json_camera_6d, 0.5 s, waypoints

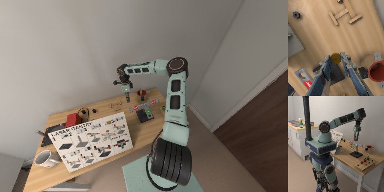R -138 26 835, -1 71 71, -14 -70 70, 28. Base. Camera 783, 0 -70 -71
{"arm": {"position": [-0.138, 0.026, 0.835], "rotation": [-0.991, 0.091, -0.102, -0.137, -0.701, 0.700], "gripper": 0.028}, "base": [0.000, 0.000, 0.000]}

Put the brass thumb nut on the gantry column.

{"arm": {"position": [-0.078, -0.044, 0.792], "rotation": [-0.937, 0.245, -0.251, -0.351, -0.671, 0.654], "gripper": 0.000}, "base": [-0.001, 0.000, 0.000]}
